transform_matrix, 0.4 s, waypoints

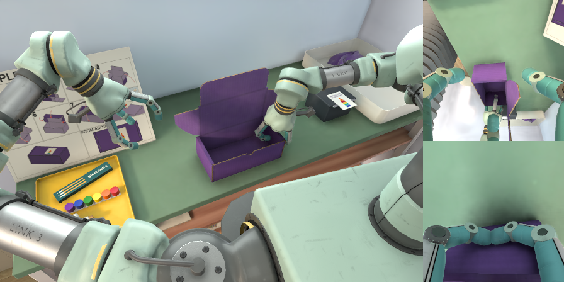R 490 -119 31, 17 -1 -98, -80 58 -15, 6, tips 0 -10 130, 7 0 130, -12 11 132. L 462 274 202, 1 -47 -88, 85 47 -24, 85, tips 0 50 147, 44 -25 146, -44 -26 147. Base. Camera -54 230 665, 67 -18 -73, -26 -97 0
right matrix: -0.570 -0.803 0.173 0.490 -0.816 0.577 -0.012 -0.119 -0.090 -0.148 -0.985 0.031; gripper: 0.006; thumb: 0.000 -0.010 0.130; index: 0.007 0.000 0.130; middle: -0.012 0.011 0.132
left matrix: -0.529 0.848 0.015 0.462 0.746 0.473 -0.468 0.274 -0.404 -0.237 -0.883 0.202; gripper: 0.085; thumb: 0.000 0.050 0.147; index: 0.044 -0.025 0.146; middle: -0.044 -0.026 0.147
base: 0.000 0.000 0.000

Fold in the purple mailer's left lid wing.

right matrix: -0.571 -0.801 0.179 0.490 -0.817 0.577 -0.020 -0.119 -0.087 -0.158 -0.984 0.032; gripper: 0.024; thumb: 0.000 -0.020 0.131; index: 0.019 0.008 0.131; middle: -0.021 0.015 0.132
left matrix: -0.529 0.848 0.015 0.463 0.746 0.473 -0.468 0.274 -0.404 -0.237 -0.883 0.201; index: 0.043 -0.024 0.146; middle: -0.043 -0.026 0.147
